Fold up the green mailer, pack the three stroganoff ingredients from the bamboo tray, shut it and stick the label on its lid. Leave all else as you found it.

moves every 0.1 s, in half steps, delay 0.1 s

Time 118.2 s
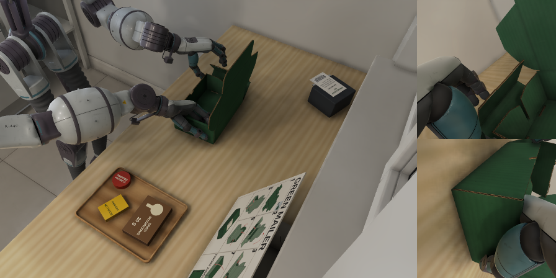C551 R495724438568556453549513586005t518551653i530577653m506575653e357655379 L501705509541591506418540458069t522482654i530393656m506394654e388696583

R489514496497490499500 L520476570499534498500t499504499i500496499m500502500e512466632
R489512494499492498500 L515498554497550497500t499508500i500496500m500501501e508452658
R487514495499492498500 L510510528497556497500i499500500e515442655
R489514494499490498500 L511518510496558495500i500506500e524432645
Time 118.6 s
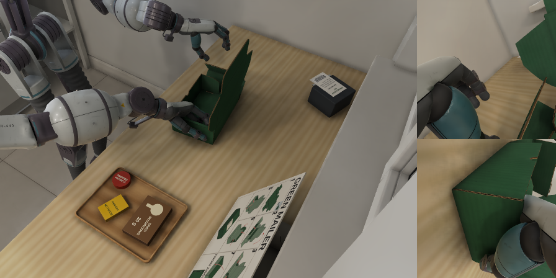C551 R494724438571556456544514589005t518551653i530577653m506575653e357652376 L505700520543590495411541478067t521483653i530393655m506398654e392687611

R490512491497490499500 L516518502494560496500
R492512491497490499500 L520520500494560496500
R492512492498492496500 L522520499492560497500
R493510494498492496500 L522522499492560497500
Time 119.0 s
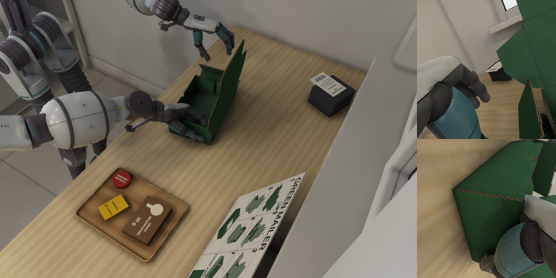C551 R492724437572557460538515591005t518551653i530577653m506575653e357648373 L508703519540588475411544515066t521485653i530399655m506399655e401671635

R493510494498492496500t503521492m501494498 L522524499492556497500
R495510493 L510540498495538498500
R496512495498494495500 L498550495498518501500
R496522495495494489500 L490538493498506501500
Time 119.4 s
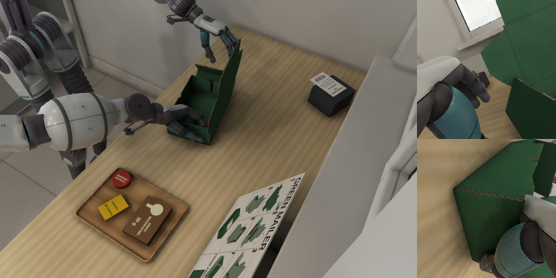C551 R491724436574556463535515593005t518551653i530577653m506575653e357645371 L511709518531587461421546541066t521485653i530399655m506399655e411659644

R494530496493496484500
R493532494t505523491i500490497m500496499
L500506500501500502500
R497530497494496487500
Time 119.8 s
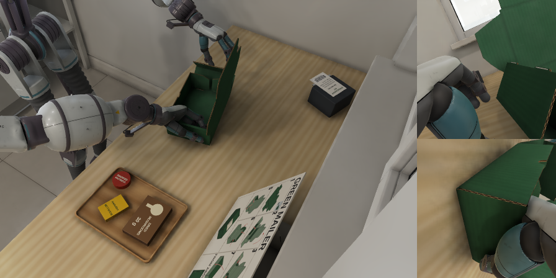C551 R491725436575555464534515593005t518551653i529577653m506574653e356646372 L509711517530586460422547542066t521485653i530399655m506399655e410660644

hold
L503500497
hold
hold
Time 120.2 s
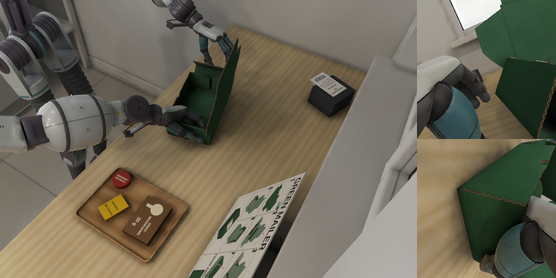C551 R491725436575555464534514593005t518550653i529577653m506574653e356646372 L509712517530587460422546542066t521485653i530399655m506399655e410660644

L505496498
L507494497e510492502
hold
hold
hold
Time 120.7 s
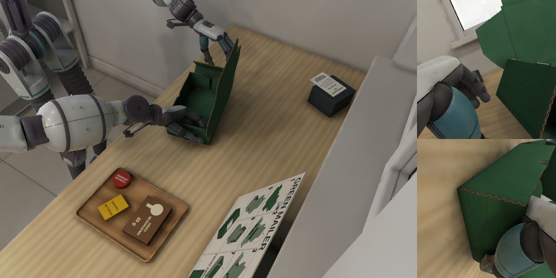C551 R491725436575555464534514593005t518550653i529577653m506574653e356646372 L510711517530587460422546542066t521485653i530399655m506399655e411659644

R502522510482496495500 L507500495499500498500
R506518519472494501500 L508500492
R505522517476492495500
R501528508486494489500 L505500498
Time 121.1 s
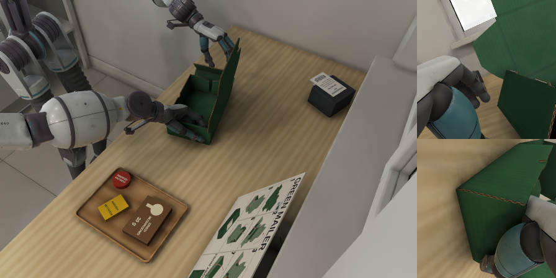C551 R492725438574554460532525591005t518550653i529577653m506573653e361644372 L510711516531586460422547542066t521485653i530399655m506399655e411660643

R497528503493496488500
hold
hold
hold
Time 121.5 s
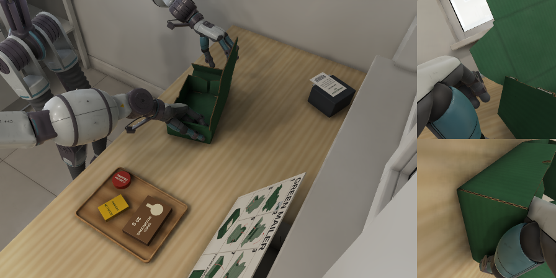C551 R492725438575552460531526592005t518550653i529576653m506573653e362644372 L510711516531586460422547542066t521485653i530399655m506399655e411660643

hold
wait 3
L502504499
hold
hold
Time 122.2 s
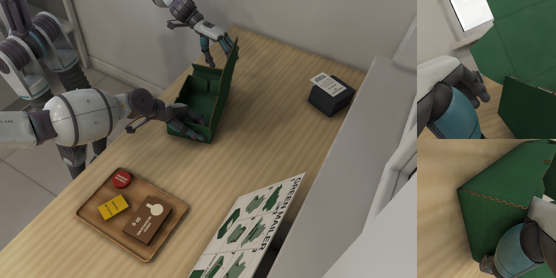C551 R492725438575552460531526592005t518549653i529576653m506573653e362644372 L510711516531586460422547542066t521485653i530399655m506399655e411660643

hold
L481518502500490500500
L462532503500480500500
L464532487505474511500
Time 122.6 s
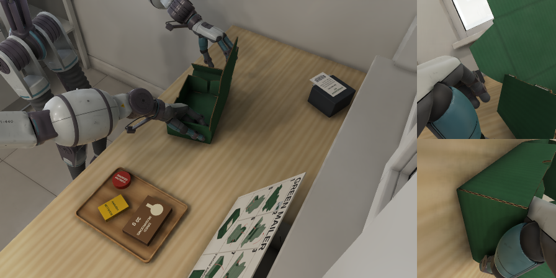C551 R492725438575552460531526592005t518549653i529576653m506573653e361644372 L506714517533586462420547536066t521485653i530399655m506399655e403666641

L486514469509474520500
L503494457511490519500
L501486458512512512500
L494478452523524498500
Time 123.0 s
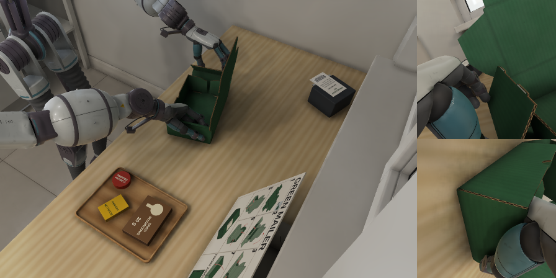C551 R492725438575552460531526592005t518549653i529576653m506573653e362644372 L504714510526592470413536533066t521486653i530399655m506399655e408669634

L486480443533528486500
L481486432534538478500
L483494431531548476500
L483502437528560479500
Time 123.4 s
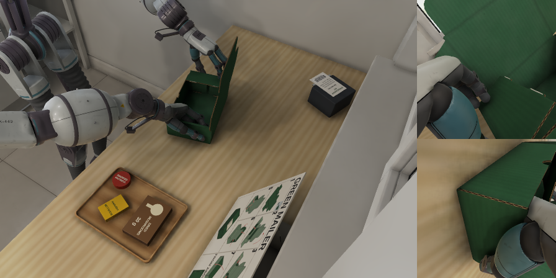C551 R492725438575552460530526592005t518549653i529576653m506573653e362644372 L501711498533593484431536562067t521486653i530399655m506399655e421665630

L483510446528568485500t501498500i500501500m500501500e592438501
L501514462528570485500t501495500i500503500m500502500e583442496
L520518471528570479500t501489499i500506499m500504499e569452489
L531522482525562474500t502483499i500510499m500505499e562456488
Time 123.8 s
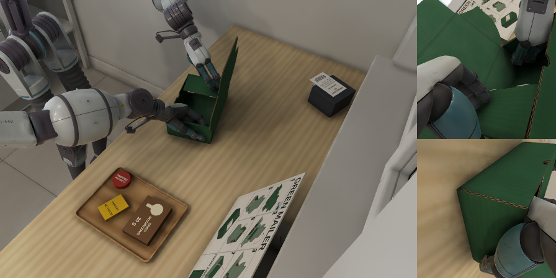C551 R492725438575552460530526592005t518549653i529576653m506573653e362644372 L500713490540591486474525593062t521483653i530402655m506401655e438655629

L527524488524552470500t502483498i500509499m500505499e554458489
L519530494523542468500t502482498i500510499m500507499
L515528495519536470500t501483498i500508499m500507499
L514528496517530473500t501485498i500508499m500506500
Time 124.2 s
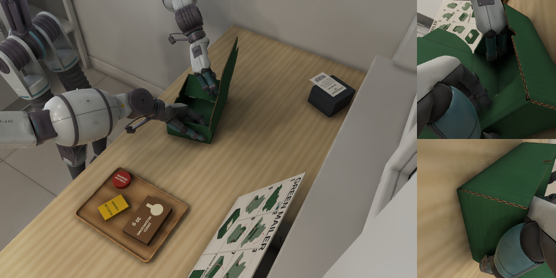C551 R492725438575552460531526592005t518549653i529576653m506573653e362644372 L504717489555582486510510599043t522474652i530412653m506409653e447647627

L514528498516524476500t501485498i500507499m500505500
L513526499515518478500t501485498i500506500m500505500
L511524500510514483500t501485497i500506499m500505499
L509520500507510486500t501486497i500505499m500505499
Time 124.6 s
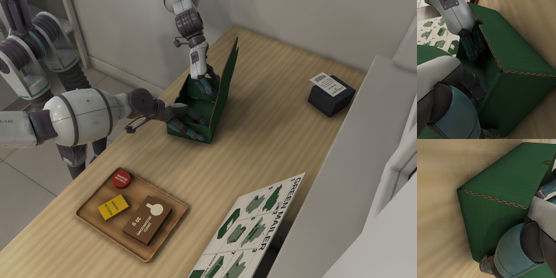C551 R492725438575552460531526592005t518549653i529576653m506573653e362644372 L506721490566574485524498597030t522467652i530419653m506415653e449646626

L507520501505506491500t501486497i500505499m500504500
L504518500505504496500i500504500m500503500
L504516500504502498500t502488498i500504500m500503500
L505514502506500499500t502488498i500505500
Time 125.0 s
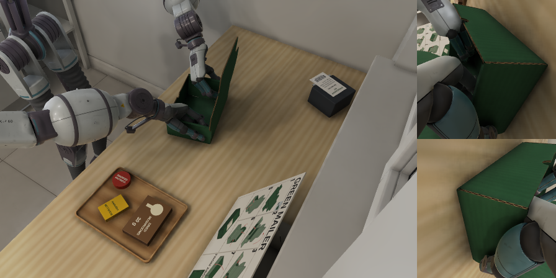C551 R492725438575552460531526592005t518549653i529576653m506573653e362644372 L507722491569571485528493596023t520463651i530422653m506419653e449645626

L505516502508500499500i500506499m500503500
L510514507499500503500t502488497i500508498
L511510515481500506500m500502500
L513508520467500510500t503487497i500509498m500502500
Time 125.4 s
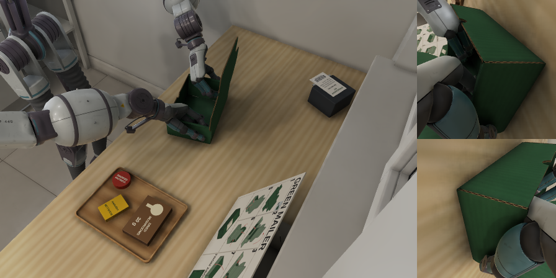C551 R492725438575552460531526592005t518549653i529576653m506573653e362644372 L507722492569571483528496596019t520461651i530420653m506422653e449645628

R498528501 L514506518465500511500t503489498
L512504512471498508500t503492499i500513497
L512502508481498506500t503494499m500504499
L510504502500498500500t503493498i499515496m500507498
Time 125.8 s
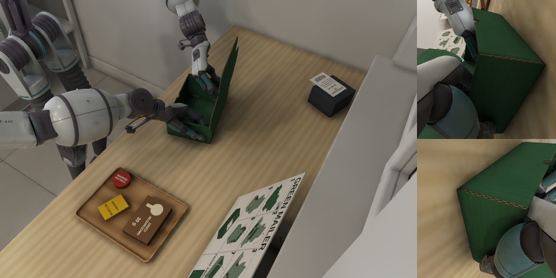C551 R492725438575552460531526592005t518550653i529576653m506573653e362644372 L507722493564570469528517595016t520457651i531419654m506421654e445644633

L508508499525500493500i499514496
L505514498538500483500
L508522499534498474500t503492498m501504498
L508532503523498472500i500511497
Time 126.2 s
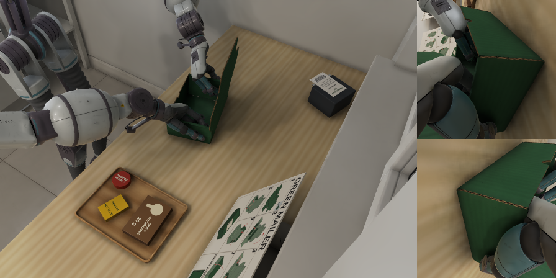C551 R492725438575552460531526592005t518550653i529576653m506573653e362644372 L507722492572567481529496596016t522459652i530421654m506425653e446647629

L510538507512498477500t501488497m501500500
L513540510504498485500
L513536510504498494500
hold
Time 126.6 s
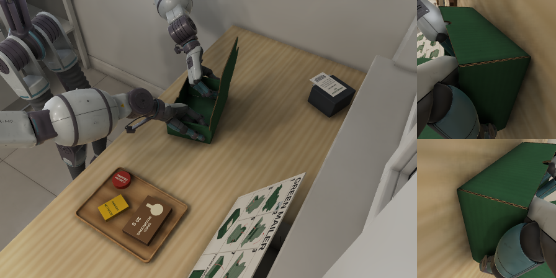C551 R492725438575552460531526591005t518549653i529576653m506573653e362644373 L507724492579558483528490595018t520460652i529419654m507425653e441653628

hold
L514522511491498504500
L515516513482498508500
L515516513485498506500
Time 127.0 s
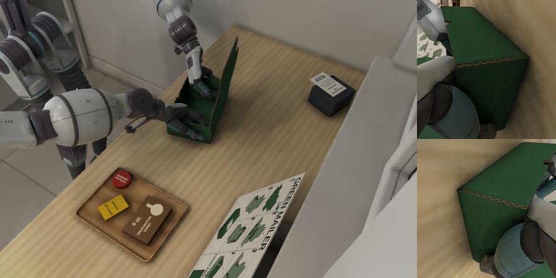C551 R492725438575553460531526592005t517549653i529576653m506573653e362644372 L507724492578559479528498596018t519459652i529418654m507423653e438654630

hold
hold
L504504498500500500500
hold
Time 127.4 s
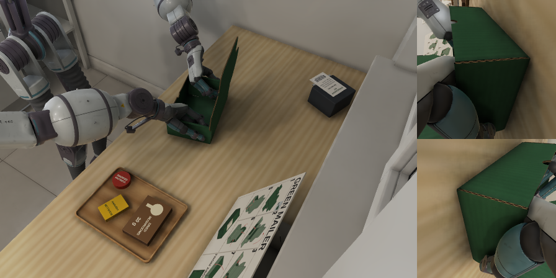C551 R492725438575552460531526592005t517549653i529576653m506573653e362645372 L507723492577559477528501596018t520459652i530418654m507423653e437654630

L506506499
hold
hold
L504502498
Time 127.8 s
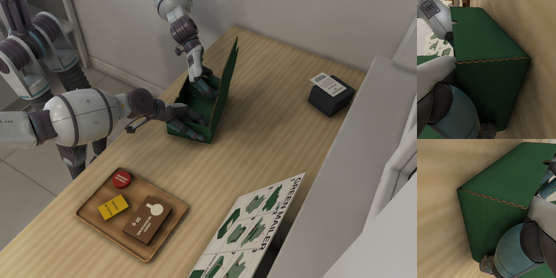C551 R492725438575552460531526592005t518550653i529576653m506573653e362645372 L507723492578559476528501596018t520459652i530419654m507423653e437654630

hold
L504504498
Lt501488496i499511497
L502502499
hold
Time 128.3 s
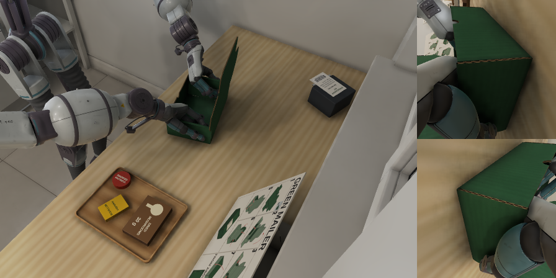C551 R492725438575552460531526592005t518549653i529576653m506573653e362645372 L507723492578559477528501596018t521459652i530419654m507423653e437654630

Lt501486496i499512497m499503499
hold
Lt501488497i500510498m500502500
Lt501495499i500504499m501501500
Lt501500500i500499500m501499500
L504506498t500501500
Li500499500m500498500
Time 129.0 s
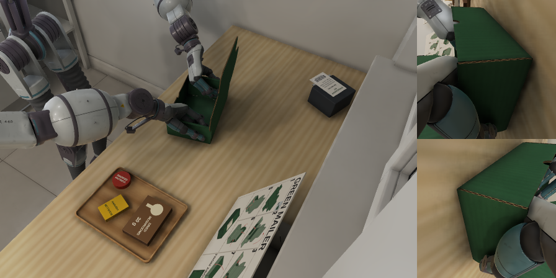C551 R492725438575552460531526592005t518549653i529576653m506573653e362644372 L507723492578559477528501596020t521461652i530418655m507423653e437654630

Lt499501500i500499500
Lt499502500i500498500m500497500
Lt499502499
Li500499499
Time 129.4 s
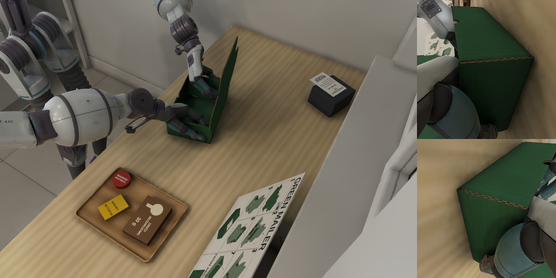C551 R492725438575552460531526592005t518550653i529576653m506573653e362644372 L507723492578559477528501596024t521463653i530415655m507421653e437654630

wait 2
Li500501500
Lt500499501
Li500502500
Lt500499500
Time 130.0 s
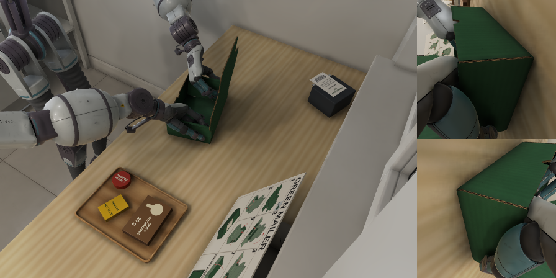C551 R492725438575552460531526592005t518550653i529576653m506573653e362644372 L507723492578559477528501596026t521463652i530414654m507420653e437654630

L503504501501500502500i501503500
L503504503506500515500e530474500
L503506507513498534500e560446498
L505506511516498546500e573432492
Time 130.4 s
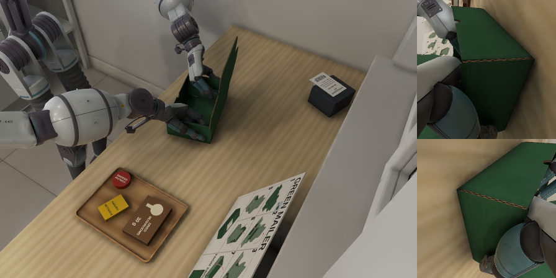C551 R492725438575552460530526592005t518550653i529576653m506573653e362645372 L507723493571567480527500596025t521463652i530415655m507420653e443650630

L500508509518498551500e568442481
L495510504523500551500e565452469
L492512501525500552500i500505498e564460457
L496512502529498555500m500503499e561470445
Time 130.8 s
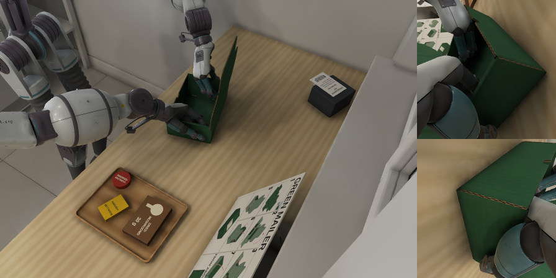C551 R492725439576552461530526592005t517550653i529577653m506573653e362644372 L505725494545589491527496596027t521463652i530414655m507417654e456640624

L498514501529498551500i499506498m500504499e550482441
L498512501519498533500
L500510504m500505499
L499510507504500505500i500505500
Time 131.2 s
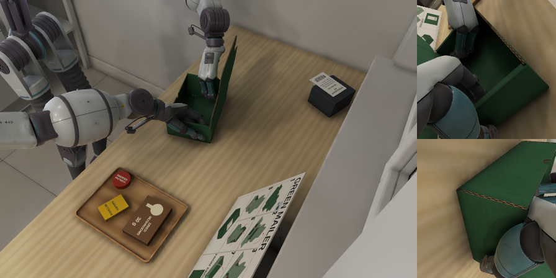C551 R492725439576552461530525592005t517550653i529577653m506574653e362644372 L503726494523597503527491596026t521463652i529415654m506418654e462637616

Lt501501501i500500501m500500501
Lt501497500i500502500m500501500
L502510505t502491498i500506498m500503499
Lt502481495i500513497m500507498
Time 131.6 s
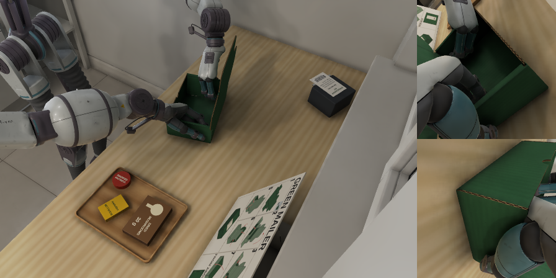C551 R492725439576552461530525592005t517550653i529577653m506574653e362644372 L503726494523597503527491596025t521461652i529415654m506417654e462637616

Lt503477492i500517495m500509497
hold
Lt502477492i500518495m501511497
hold
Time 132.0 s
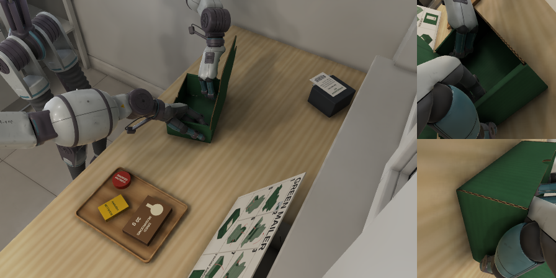C551 R492725439576552461530525592005t517550653i529577653m506574653e362644372 L503726494523597503527491596022t522458652i529416654m506417654e462637616

hold
hold
hold
Lt502478492i500516495m500510497
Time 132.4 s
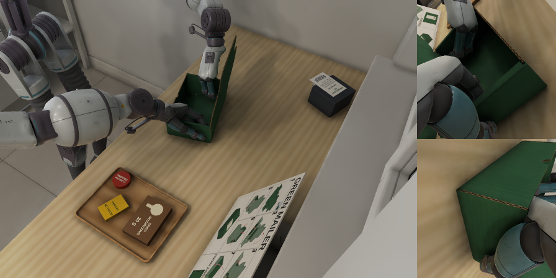C551 R492725439576552461530526592005t517550653i529577653m506574653e362644372 L503726495523597503527490596016t522456651i529419653m506421653e462637617

L500508500497500503500
L500508504477500508500
L501506506458500514500t503478492i500514496m500508498
L503506507448500516500
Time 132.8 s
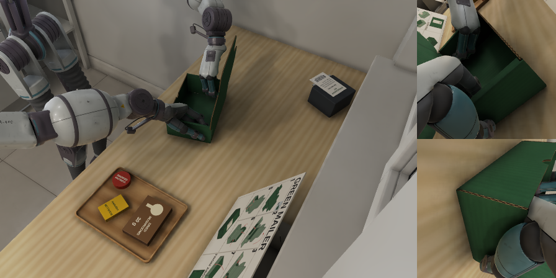C551 R492725439576552461529526592005t517550653i529577653m506574653e362644372 L503726496518598490527505596007t520453650i529425652m506425653e459638621

L505504507445500515500m500507498
L504504505449500514500t504480492i500510497m500507497
L503504501465498509500m501509497
L503502497482498504500t505481493i500512496m501510496
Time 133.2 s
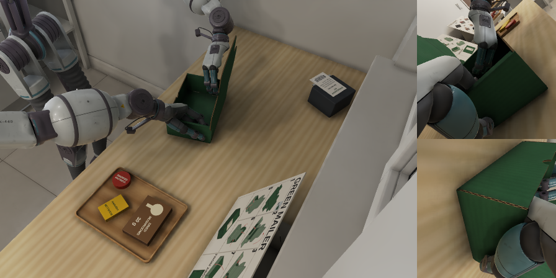C551 R492725439576552461530526592005t517550653i529577653m506574653e362644372 L503727497509591459525537589004t520450650i529426653m506425654e447649626

L502500495492500501500
Lm500510495
hold
hold
L498502490518500496500
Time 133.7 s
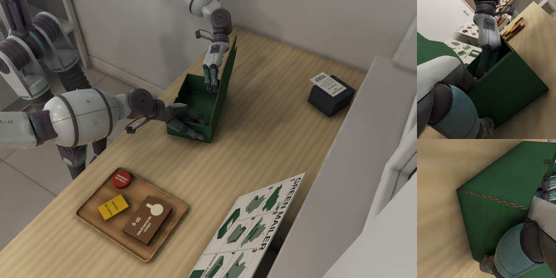C551 R492725439576552461530526592005t518550653i529577653m506574653e362644372 L504726497509590458525539589005t520451650i529426653m506425654e446650626

L495502485540502491500
L494502481551502486500
L494506481553502486500
L495508483551500486500
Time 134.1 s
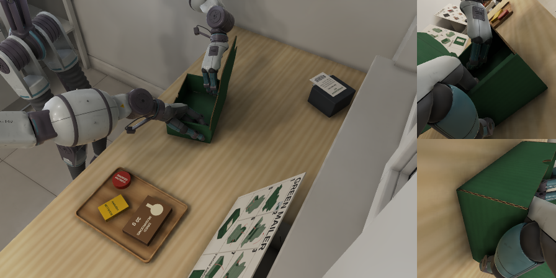C551 R492725439576552461530526592005t518550653i529577653m506574653e362644372 L504726496517597484527511595004t521451651i529428652m506427653e459637621

L495508485544500490500
L497508488532500493500t505478491i500509497
hold
L498508495506500499500
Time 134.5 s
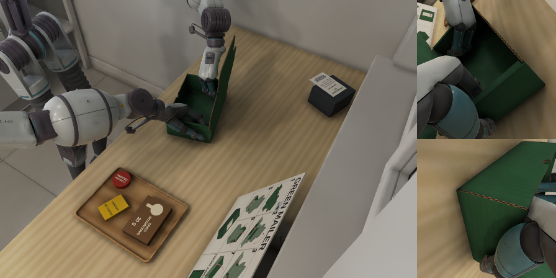C551 R492725439576552461530526592005t517550653i529577653m506574653e362644372 L504726495524597510527484595004t521453651i529428652m506429652e465634614

hold
Lt504476490i500508497m500505497
L504502498
hold
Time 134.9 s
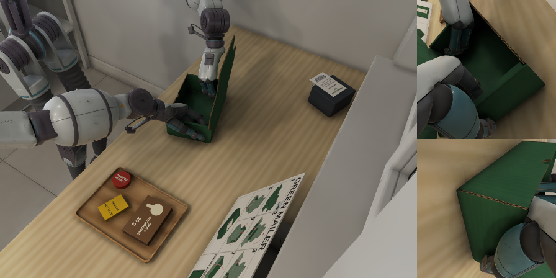C551 R492725439576552461530526592005t517550653i529577653m506574653e362644372 L504726495524597510527483595004t521453651i529428652m506428652e466634614

L503504497t504475490i500510497m501507498
hold
L504502498
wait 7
Lt503477491
Lt502488496i500505498m500504498
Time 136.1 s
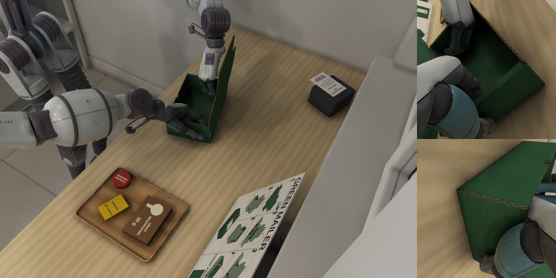C551 R492725439576552461530526592005t518550653i529577653m506574653e362644372 L504726495524597510527483595004t522452652i529428653m506428653e466634614

Lt500500499i500500501m500501500
Lt500501500i500499500m500499500
Li500499500m500499500
Lt500500499m500498500
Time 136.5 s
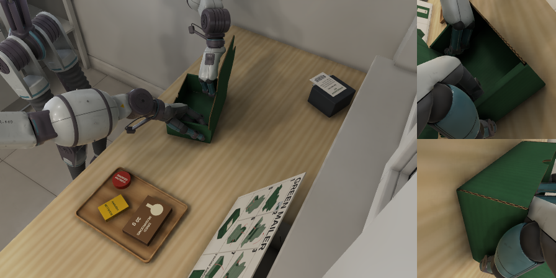C551 R492725439576552461530526592005t518550653i529577653m506574653e362644372 L504726495524596511527483595008t522455652i529426653m506427653e466634614

Li500498500m500498500
Lt500502500i500497500m500497500
Lt500502500i500497500m500498500
hold
Lt500504501
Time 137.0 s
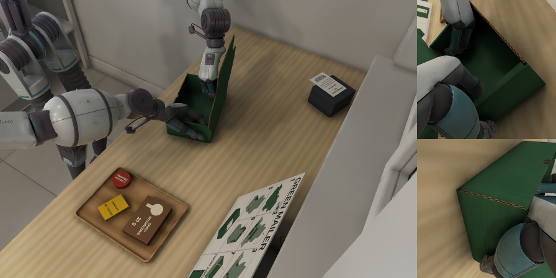C551 R492725439576552461530526592005t517550653i529577653m506574653e362644372 L504726495524596511527483595013t522457651i529423653m506424653e466634614

Lt500505501i500498501m500498501
hold
Lt500503501i501499501
hold
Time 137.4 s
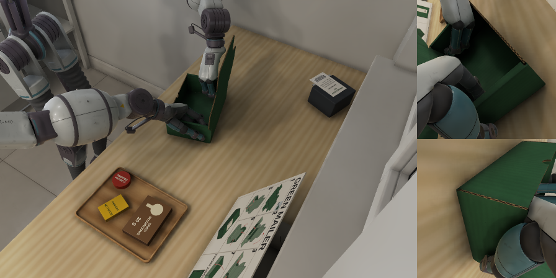C551 R492725439576552461530526592005t517550653i529577653m506574653e362644372 L504726495524596511527483595020t521462653i530421654m506422654e466634614

hold
L501504497
hold
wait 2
L499504503479500477500
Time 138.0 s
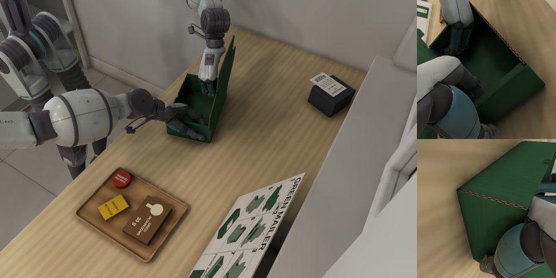C551 R492725439576552461530526592005t517550653i529577653m506574653e362644372 L504726495524596511527483595020t521462653i530421654m506422654e466634614

L499506507458502455500
L496506511461504447500
L505500502474504446500
L510502493482504444500
